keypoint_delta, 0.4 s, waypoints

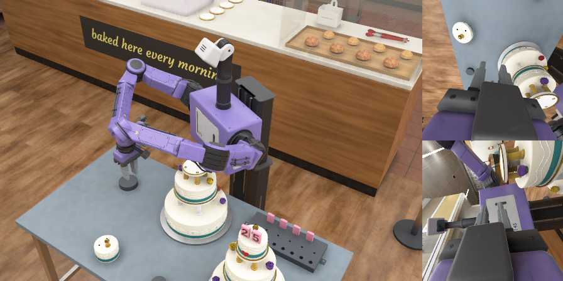R -192 1133 1452, 94 -1 -33, 1 100 0, 22. L -301 1147 1252, 0 100 0, 65 0 76, 32. Base. Camera 2202, 0 62 79, 100 -1 0

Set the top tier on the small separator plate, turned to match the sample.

R501500498499500500499500500 L501500498499501500499501500 B495500467
